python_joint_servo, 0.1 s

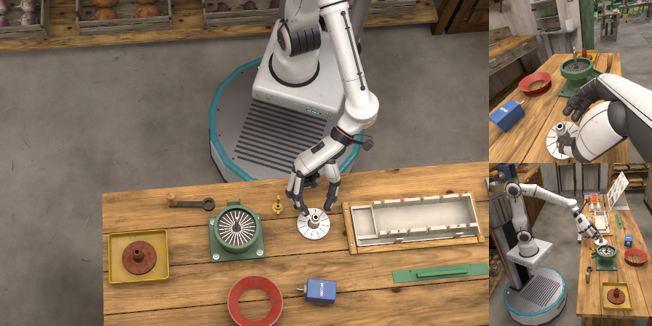R joints -37 -5 125 -82 58 142, 593 196 80, 61 29 -74, 43 -90 0, 42, tips 21 35 176, 34 98 178, 8 98 178, -14 57 94, -31 55 85. Torso joints 343. Base. Camera 1255 158 1764, -39 -10 -91, -30 95 3
arm.servo_j([-0.654, -0.086, 2.176, -1.428, 1.020, 2.483])
arm.gripper.move(0.042)
arm.move_thumb(0.021, 0.035, 0.176)
arm.move_index(0.034, 0.098, 0.178)
arm.move_middle(0.008, 0.098, 0.178)
arm.move_ring(-0.014, 0.057, 0.094)
arm.move_little(-0.031, 0.055, 0.085)
torso.move(0.343)
base.move(0.000, 0.000, 0.000)

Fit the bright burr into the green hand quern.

arm.servo_j([-0.647, -0.028, 2.179, -1.470, 0.985, 2.566])
arm.move_index(0.034, 0.099, 0.178)
arm.move_middle(0.008, 0.097, 0.178)
arm.move_little(-0.029, 0.056, 0.084)
